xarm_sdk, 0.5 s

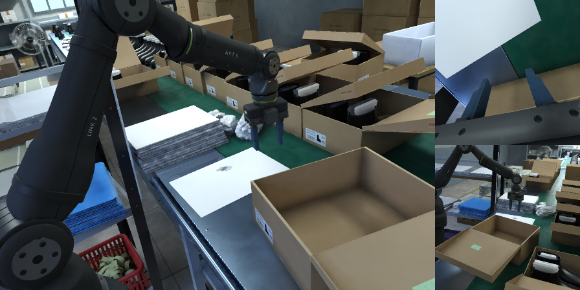R 550 -314 925, 0 0 -100, 53 -85 0, 60. Camera -268 -465 1368, 83 31 -46, 28 -95 -13
arm.set_servo_cartesian([549.8, -314.5, 925.3, 179.9, 0.2, 31.8])
arm.set_gripper_position(464)

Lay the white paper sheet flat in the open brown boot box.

arm.set_servo_cartesian([644.7, -268.1, 857.0, 180.0, 0.0, 44.6])
